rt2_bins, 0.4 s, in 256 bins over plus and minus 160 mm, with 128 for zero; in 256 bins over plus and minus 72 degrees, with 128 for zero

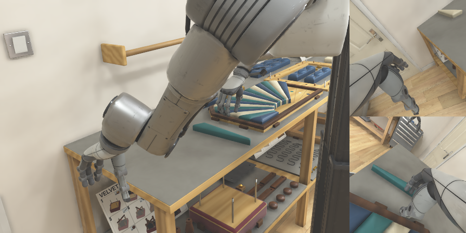R 258 -298 896, 6 6 -100, 56 82 8, 46, tips 14 20 134, 25 82 135, 6 83 135, -12 82 131. L 481 399 973, 0 0 -100, -91 42 0, 104, tips 9 10 133, 25 -112 135, 6 -113 135, -11 -113 131. Base. Camera 150 985 1403, 25 -89 -38, -97 -24 -7

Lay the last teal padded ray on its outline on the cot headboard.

0 157 182 127 123 133 141 142 128 128 128 128 128 128 128 128 128 128 128 128 128 128 128 128 128 128 0 128 128 128 128 128 128 128 128 128 128 128 128 128 128 128
